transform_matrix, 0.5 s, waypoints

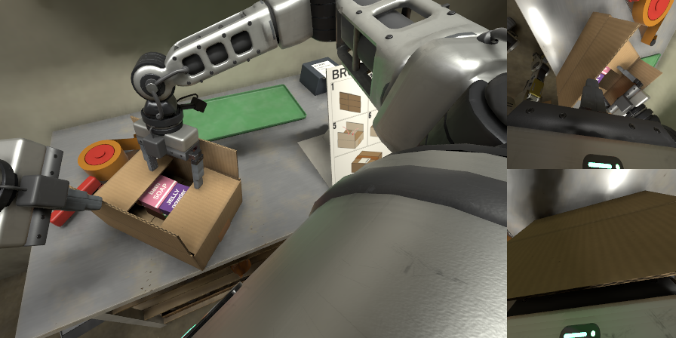R 425 -123 934, -8 19 -98, -92 -40 0, 108. L 382 17 1035, 18 -37 -91, 69 -61 38, 0. Base. Head -43 53. Camera 94 -50 1339, 44 -41 -80, -68 -73 0
right matrix: 0.394 -0.915 -0.083 0.425 -0.895 -0.402 0.191 -0.123 -0.208 -0.001 -0.978 0.934; gripper: 0.108
left matrix: 0.699 0.693 0.177 0.382 0.700 -0.612 -0.368 0.017 -0.147 0.381 -0.913 1.035; gripper: 0.000
base: 0.000 0.000 0.000
head: -0.748 0.926

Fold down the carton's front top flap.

right matrix: 0.392 -0.916 -0.083 0.426 -0.896 -0.401 0.189 -0.124 -0.207 0.000 -0.978 0.933
left matrix: 0.807 0.562 0.181 0.371 0.580 -0.701 -0.415 0.023 -0.106 0.440 -0.892 0.997
head: -0.747 0.926
